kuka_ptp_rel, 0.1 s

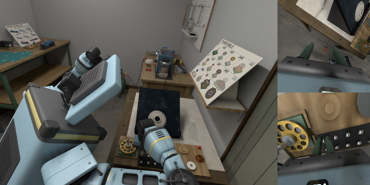R joints 130 50 -94 126 92 -88 31, 426 -200 35, -1 -1 -100, 70 -71 0, 15. L joints 122 52 -38 115 93 -115 35, 484 272 280, 38 -19 -91, -42 -91 1, 65. Torso joints 262. Base. Camera 26 -569 756, 58 64 -51, 77 -63 8

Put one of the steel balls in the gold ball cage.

R: PTP_REL {A1 0.07, A2 -0.55, A3 1.26, A4 -0.62, A5 1.25, A6 -1.17, A7 -1.48}
R: GRIP(13.0)
L: PTP_REL {A1 -1.77, A2 0.68, A3 -0.19, A4 0.88, A5 -0.58, A6 1.10, A7 -0.26}
SET_torso({t1 9.1})
